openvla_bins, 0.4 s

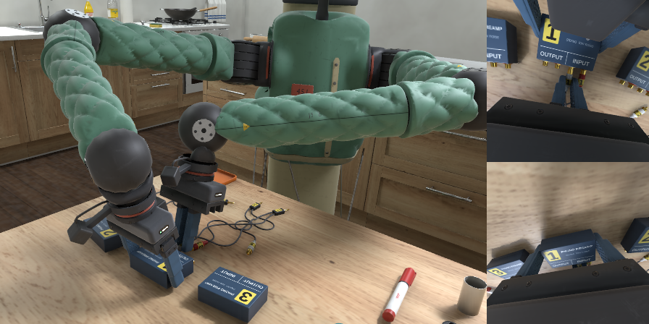R -144 170 698, 12 83 55, -79 -26 56, 90. L -107 144 760, -19 97 16, -79 -25 56, 11. Camera 447, 4 -93 -37

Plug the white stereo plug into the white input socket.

128 128 128 128 128 128 185 123 131 122 124 127 130 0
